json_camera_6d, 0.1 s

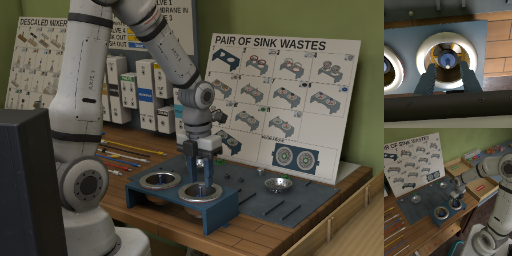R 23 131 1328, 5 95 30, 77 15 -62, 39. Camera 618, -5 -95 -29
{"arm": {"position": [0.023, 0.131, 1.328], "rotation": [0.632, -0.266, 0.728, 0.773, 0.150, -0.616], "gripper": 0.039}}

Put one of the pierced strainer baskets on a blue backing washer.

{"arm": {"position": [0.046, 0.109, 1.337], "rotation": [0.632, -0.263, 0.729, 0.773, 0.142, -0.618], "gripper": 0.079}}
